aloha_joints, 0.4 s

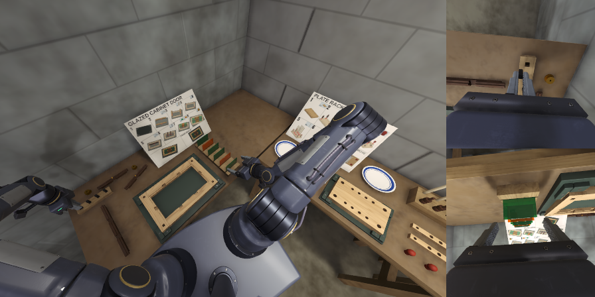R joints 73 42 21 144 -49 -43 -40, 352 -278 85, 78 25 -57, -30 95 0, 98. L joints 35 51 6 69 -28 52 -88, 517 481 49, 0 0 -100, 95 30 0, 9. Torso joints 582. Base. Camera 38 -33 768, 52 -27 -81, -46 -89 0
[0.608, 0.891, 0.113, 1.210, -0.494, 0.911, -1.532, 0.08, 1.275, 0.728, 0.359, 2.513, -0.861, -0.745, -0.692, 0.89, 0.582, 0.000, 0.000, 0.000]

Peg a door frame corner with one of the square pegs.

[0.467, 0.688, 0.050, 1.678, -0.556, 0.700, -1.283, 0.00, 1.275, 0.728, 0.359, 2.513, -0.860, -0.744, -0.692, 0.89, 0.582, 0.000, 0.000, 0.000]
